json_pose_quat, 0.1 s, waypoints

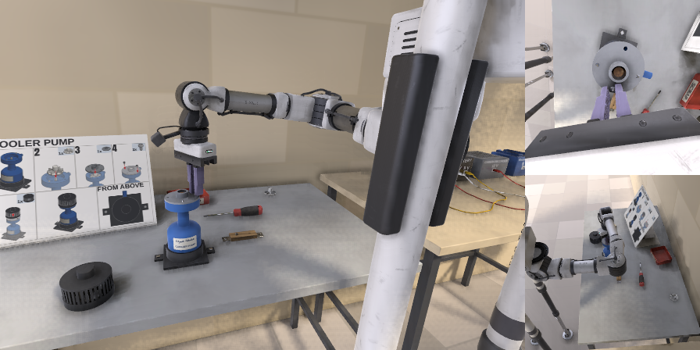R 585 310 184, 0 0 -100, 90 44 0, 12. Base. Camera -93 407 441, 88 -36 -31, -36 -93 4
{"arm": {"position": [0.585, 0.310, 0.184], "rotation": [0.000, -0.531, -0.847, 0.001], "gripper": 0.012}, "base": [0.000, 0.000, 0.000]}

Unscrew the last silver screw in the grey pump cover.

{"arm": {"position": [0.585, 0.310, 0.180], "rotation": [0.001, -0.530, -0.848, 0.001], "gripper": 0.000}, "base": [-0.001, 0.000, 0.000]}
